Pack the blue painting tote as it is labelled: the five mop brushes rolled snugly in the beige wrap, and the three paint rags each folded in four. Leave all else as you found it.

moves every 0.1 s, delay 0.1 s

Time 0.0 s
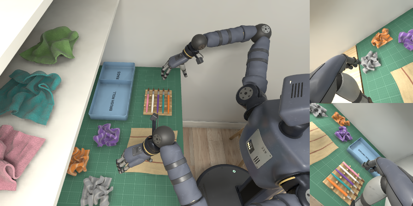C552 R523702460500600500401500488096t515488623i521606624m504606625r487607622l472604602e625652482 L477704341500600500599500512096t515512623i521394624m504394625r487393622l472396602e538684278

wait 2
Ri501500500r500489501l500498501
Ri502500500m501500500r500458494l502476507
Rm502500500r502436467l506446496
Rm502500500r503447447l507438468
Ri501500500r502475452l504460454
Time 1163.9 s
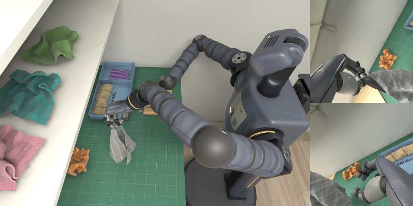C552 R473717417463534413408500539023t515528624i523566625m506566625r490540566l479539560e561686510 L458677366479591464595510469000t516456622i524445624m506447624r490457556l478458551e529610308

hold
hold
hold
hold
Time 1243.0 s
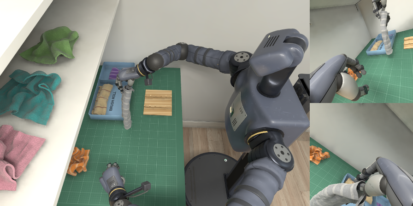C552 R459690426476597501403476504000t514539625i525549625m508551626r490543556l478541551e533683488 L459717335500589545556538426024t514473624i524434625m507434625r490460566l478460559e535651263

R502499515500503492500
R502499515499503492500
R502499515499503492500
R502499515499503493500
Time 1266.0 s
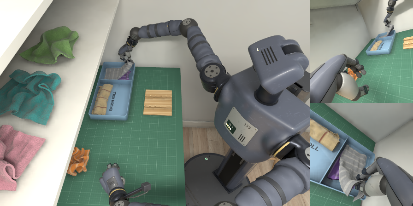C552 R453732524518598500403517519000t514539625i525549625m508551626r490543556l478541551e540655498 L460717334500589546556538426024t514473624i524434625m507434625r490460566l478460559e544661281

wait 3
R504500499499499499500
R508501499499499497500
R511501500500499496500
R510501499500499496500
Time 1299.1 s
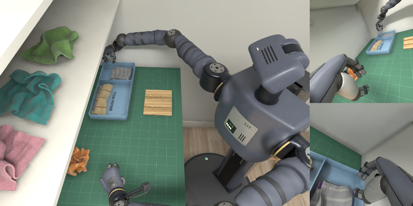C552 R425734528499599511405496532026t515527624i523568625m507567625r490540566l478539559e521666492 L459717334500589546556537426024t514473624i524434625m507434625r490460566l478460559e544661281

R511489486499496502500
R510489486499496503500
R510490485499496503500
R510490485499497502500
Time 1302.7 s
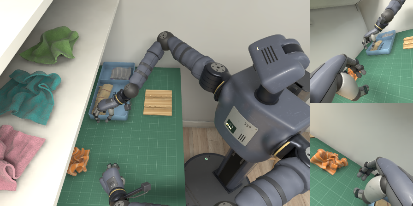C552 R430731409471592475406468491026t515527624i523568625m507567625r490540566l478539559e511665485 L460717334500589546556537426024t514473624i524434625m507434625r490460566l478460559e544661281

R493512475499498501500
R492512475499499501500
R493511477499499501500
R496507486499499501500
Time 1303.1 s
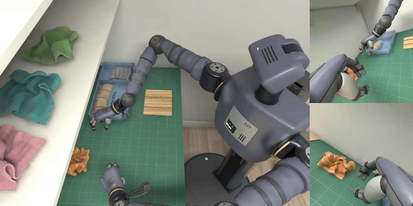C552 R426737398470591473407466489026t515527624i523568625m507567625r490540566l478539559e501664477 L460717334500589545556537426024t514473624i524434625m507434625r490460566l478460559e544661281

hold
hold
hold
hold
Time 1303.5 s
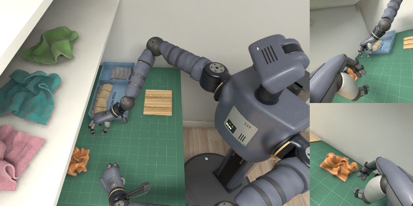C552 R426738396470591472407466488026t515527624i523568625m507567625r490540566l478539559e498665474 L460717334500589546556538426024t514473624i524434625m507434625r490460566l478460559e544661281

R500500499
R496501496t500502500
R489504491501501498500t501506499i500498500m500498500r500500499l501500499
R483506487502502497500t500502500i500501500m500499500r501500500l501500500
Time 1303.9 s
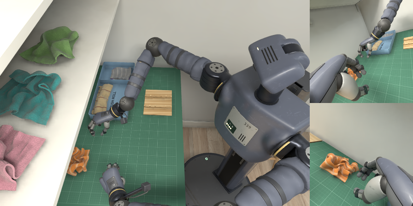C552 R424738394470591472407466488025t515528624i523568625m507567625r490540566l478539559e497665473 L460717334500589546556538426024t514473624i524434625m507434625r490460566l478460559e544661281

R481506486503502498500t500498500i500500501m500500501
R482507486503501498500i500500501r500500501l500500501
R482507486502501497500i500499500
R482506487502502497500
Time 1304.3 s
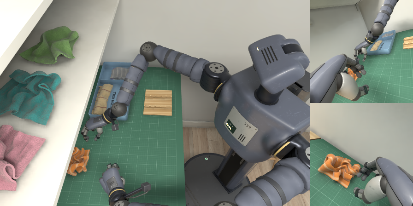C552 R416741388473593476405470489025t515527624i523567626m507567626r490540566l479539559e490665464 L459717334500589546556537426024t514473624i524434625m507434625r490460566l478460559e544661281

R483506487502502498500
R483507487502501498500t500501500
R484508487502501498500
R487509490502501497500
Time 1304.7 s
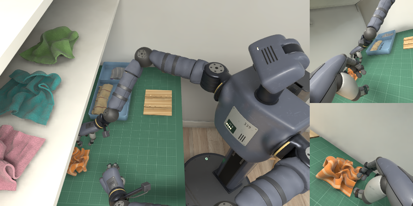C552 R409745383477595479404474491025t515527624i523567625m507567626r490540566l479539560e485665454 L460717334500589546556537426024t514473624i524434625m507434625r490460566l478460559e544661281

R491508494502501497500
R493507496502501497500e496503488
R495508497502501497500e497508491
R495509497502500498500e497505490
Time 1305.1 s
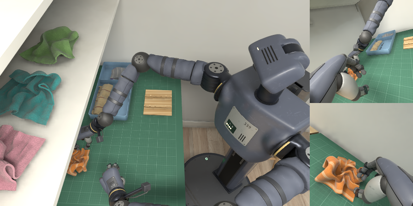C552 R405748380481597482403479491024t515528624i523567625m507567626r490540566l479539560e482666446 L460717334500589546556538426024t514473624i524434625m507434625r490460566l478460559e544661281

R496509497502500498500e498503491
R497507498e497503491
R499508499e499504495
R499507500
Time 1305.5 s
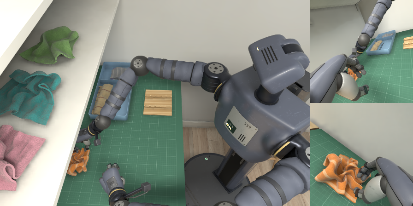C552 R403752379484597484402482491024t515528624i523567625m507567626r490540566l479539560e480668442 L460717334500589546556538426024t514473624i524434625m507434625r490460566l478460559e544661281

R500507500
R500507500
R500507499
R500505499
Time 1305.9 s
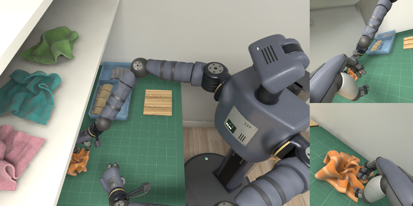C552 R403756380483597485402482491024t515528624i523567625m507567626r490540566l479539560e480670441 L460717334500589546556538426024t514473624i524434625m507434625r490460566l478460559e544661281

hold
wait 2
Rt500501500m500498499
Rt500505499i500498500m500496499r500500499l500500499
Rt500501500i500501500m500498499r501500500l501500500
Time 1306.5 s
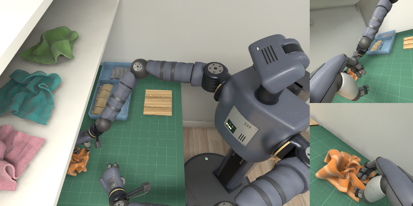C552 R403756379483597484402482491023t515528624i523567625m507566625r490540566l479539560e480671440 L460717334500589546556538426024t514473624i524434625m507434625r490460566l478460559e544661281

Rt500505499i500498499m500497499r500500499l500500499
Rt501508498i500496499m499496499r500500497l501500497
Rt501511497i500494499m499495498
Rr500500497
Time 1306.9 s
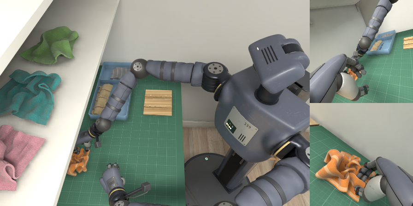C552 R403756379483597484402482491013t516535623i523564624m506562624r490540564l479539558e480671440 L460717334500589546556538426024t514473624i524434625m507434625r490460566l478460559e544661281

R501500500i499497499m500497499r500500497l501501498
Rt500502500i499498500l501501498
Rt500502500m500498500r500500497l500500498
Ri500498500r500500497l500500498
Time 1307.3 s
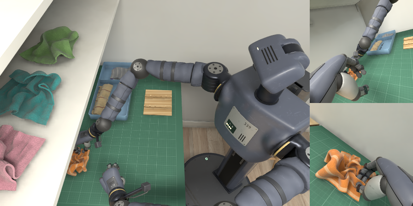C552 R403756379483597484402482491003t516541621i523560624m506558623r490540561l479540555e480671440 L460717334500589546556538426024t514473624i524434625m507434625r490460566l478460559e544661281

Rt500502500i500498500m500498500l500500498
R501500500t500502500i500498500m500498500r500501498l500501498
Rt500503500i500498500m500498500r500501498
Rt500503499i500497499m500497500l500501499
Rt500504499r499501499l500501499
Ri500497499m500496499
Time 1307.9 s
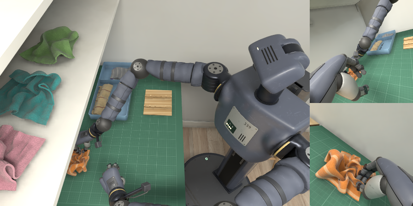C552 R403756379483597484402482491000t516542622i523558624m506556624r490541557l479541552e480671441 L460717334500589546556538426024t514473624i524434625m507434625r490460566l478460559e544661281

Rr499501499l500501499
Rt500505499i500497500r500502499
Rt500505498
Ri499496499
Rt500506498m500496499
hold
Ri500496499
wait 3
R502495500
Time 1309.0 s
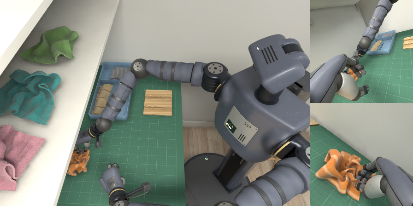C552 R403757379483597484402482491000t517542622i523557625m506555624r490543556l478542551e480671441 L460717334500589546556538426024t514473624i524434625m507434625r490460566l478460559e544661281

R503491500500501500500t499507498i499496499m500496499
R503489501500501501500
R503489501500501501500
R504489501500501501500t500508497i499495498m500496498
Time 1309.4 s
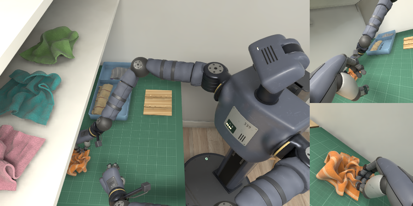C552 R404754379483597485402481492000t517542623i523556625m506554625r490543556l478542551e481670442 L460717334500589546556538426024t514473624i524434625m507434625r490460566l478460559e544661281

R504489501500501501500i499494498m500495498
R504489501500501501500
R504489502500501501500
R506487502500502501500
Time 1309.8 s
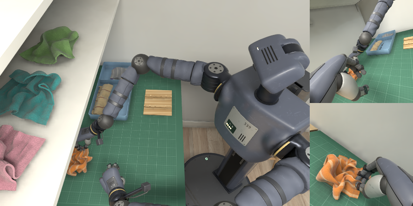C552 R406749380481597485402480494000t517542623i523556625m507554625r490543556l478542551e481668445 L460717334500589546556538426024t514473624i524434625m507434625r490460566l478460559e544661281

R508485503500503502500
R510483503501504502500e503491509
R511482504501504502500e502491508
R512482505501504502500e504492509
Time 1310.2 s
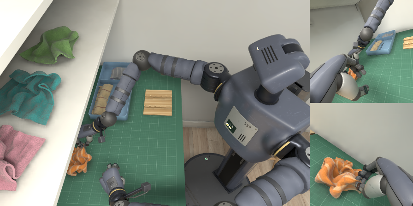C552 R409743381478597486403477498000t517542623i523556625m507554625r490543556l478542551e483665449 L460717334500589546556538426024t514473624i524434625m507434625r490460566l478460559e544661281

R512482505501505502500e504492509
R512482504501505502500
R512482504501504502500
R512482504501504502500
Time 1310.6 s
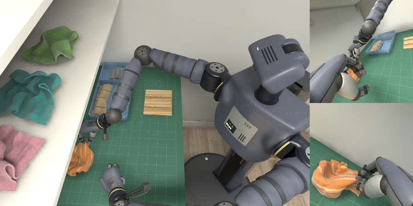C552 R414735383474596489404474504000t517542623i523556625m507554625r490543556l478542551e484661453 L460717334500589546556538426024t514473624i524434625m507434625r490460566l478460559e544661281

R512482505501504502500
R512482505501504502500
R512483505500504501500
R512482504500505501500
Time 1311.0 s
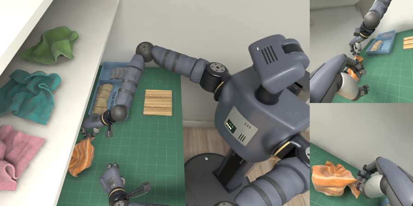C552 R419727386470595492405471509000t517542623i523556625m507554625r490543556l478542551e486660457 L460717334500589546556538426024t514473624i524434625m507434625r490460566l478460559e544661281

R513482504501505502500
R514483504502505502500e502492502
R514484505501505501500
R514484504501505501500
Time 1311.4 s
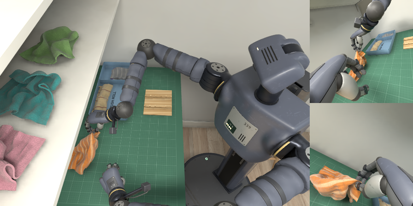C552 R425719388467594495407468516000t517542623i523556625m507554625r490543556l478542551e488657459 L460717334500589546556538426024t514473624i524434625m507434625r490460566l478460559e544661281

R515484505501505501500
R515484504501506501500
R515485504501506501500
R515485504501505501500
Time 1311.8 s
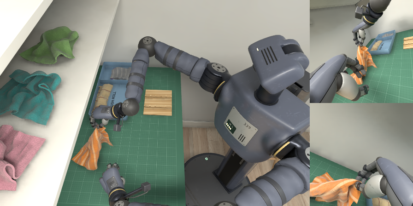C552 R431712390465594499409466523000t517542623i523556625m507554625r490543556l478542551e489655461 L460717334500589546556538426024t514473624i524434625m507434625r490460566l478460559e544661281

R515485505502505501500
R515484505502506500500
R515484504501506500500
R515485504501505501500e500492498
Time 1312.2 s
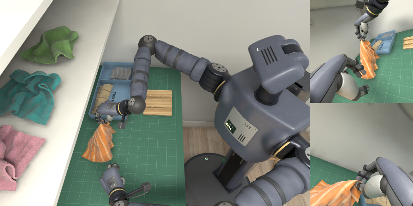C552 R437705392464593504411465530000t517542623i523556625m507554625r490543556l478542551e489654461 L460717334500589546556538426024t514473624i524434625m507434625r490460566l478460559e544661281

R515485504501505501500e500491498
R515484504501506501500
R514486504501505501500
R508491502501503501500
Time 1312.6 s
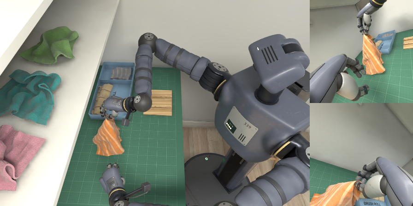C552 R444699394463593508415463537000t517542623i523556625m507554625r490543556l478542551e489650460 L460717334500589546556538426024t514473624i524434625m507434625r490460566l478460559e544661281

R503497501
hold
hold
hold
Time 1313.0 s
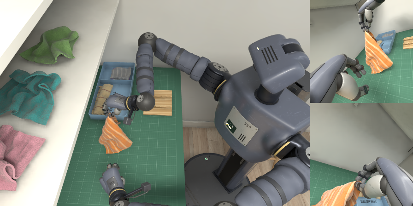C552 R446696395463592510416462539000t517542623i523556625m507554625r490543556l478542551e489650460 L460717334500589546556538426024t514473624i524434625m507434625r490460566l478460559e544661281

hold
hold
hold
hold
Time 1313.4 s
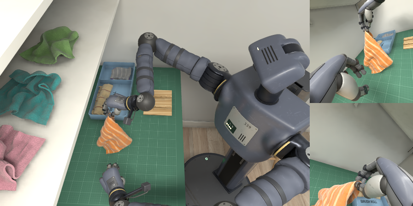C552 R446696395463592510416462539000t517542623i523556625m507554625r490543556l478542551e489650460 L460717334500589546556538426024t514473624i524434625m507434625r490460566l478460559e544661281

hold
hold
hold
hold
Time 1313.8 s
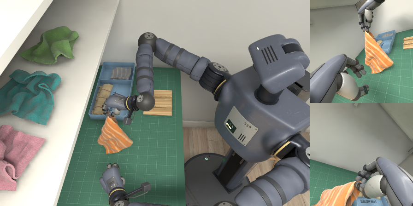C552 R446697395463592510416462539000t517542623i523556625m507554625r490543556l478542551e489650460 L460717334500589546556538426024t514473624i524434625m507434625r490460566l478460559e544661281

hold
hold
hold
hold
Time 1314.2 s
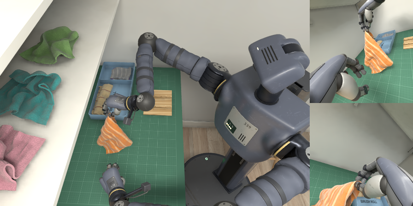C552 R446697395463592510416462539000t517542623i523556625m507554625r490543556l478542551e489650460 L460717334500589546556538426024t514473624i524434625m507434625r490460566l478460559e544661281

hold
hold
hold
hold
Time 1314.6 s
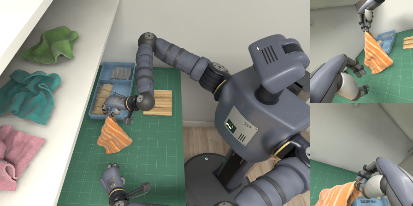C552 R446697395463592510416462539000t517542623i523556625m507554625r490543556l478542551e489650460 L460717334500589546556538426024t514473624i524434625m507434625r490460566l478460559e544661281

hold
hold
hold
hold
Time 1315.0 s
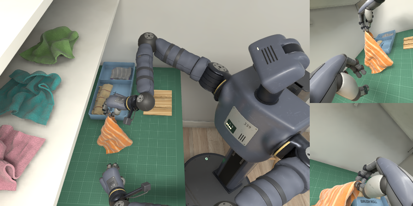C552 R446697395463592510416462539000t517542623i523556625m507554625r490543556l478542551e489650460 L460717334500589546556538426024t514473624i524434625m507434625r490460566l478460559e544661281

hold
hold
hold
R500500499 L500500499
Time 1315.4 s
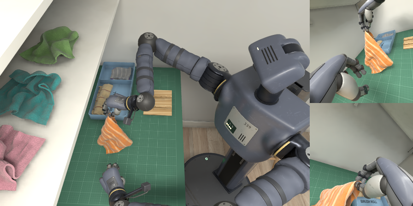C552 R446697395463592510416462539000t517542623i523556625m507554625r490543556l478542551e489650460 L460717334500589546556538426024t514473624i524434625m507434625r490460566l478460559e544661281

R500500498 L501500498 B500500498
R500500497 L501500498 B500500496
L500499498500499500500 B499500494
R499499497500499500500 L500499497 B499500493
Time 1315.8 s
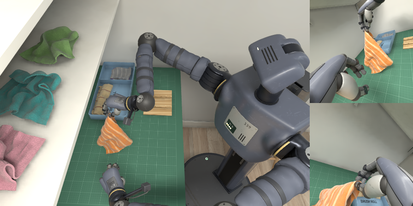C552 R446697395463592510416462539000t517542623i523556625m507554625r490543556l478542551e489650460 L460717334501589546556538426024t514473624i524434625m507434625r490460566l478460559e544661281

R499499495 L502500495500499500500 B499500491
R499500492500498500500 L502500493500499500500 B500500490
R499500490 L501500491500498500500 B499500489
R498499489500498500500 L502500490500498500500 B499500487
